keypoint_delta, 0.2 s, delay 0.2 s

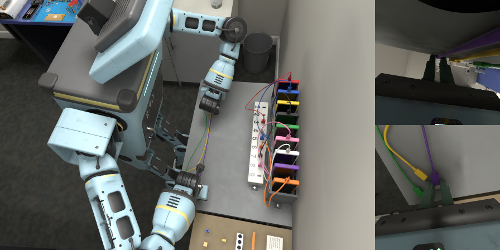R -127 1013 223, 0 100 0, 98 0 -19, 14. L -16 1010 769, 18 49 85, -98 0 20, 11. Base. Camera 1025, -14 87 48, 99 16 0

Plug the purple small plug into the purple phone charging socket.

R500471501517499506490499511 L501436496507523483486523488 B500500500
